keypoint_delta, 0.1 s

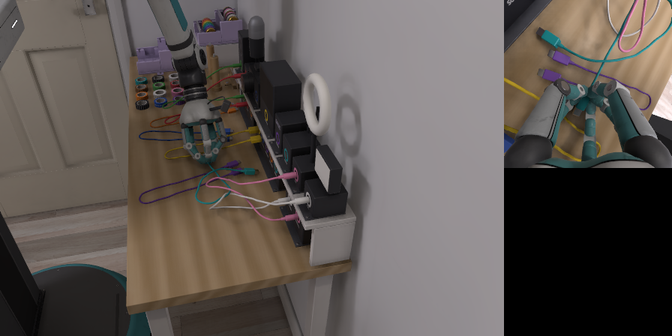R -129 643 905, 16 84 -52, -98 17 -2, 10, tips 0 -12 143, 9 -3 142, 7 9 143, -5 16 145, -14 -9 145. Base. Camera 682, -1 60 80, 100 2 0

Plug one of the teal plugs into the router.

R492500511491502501512498501t500506496i492503494m494493495r504486492l513510492 B500500500
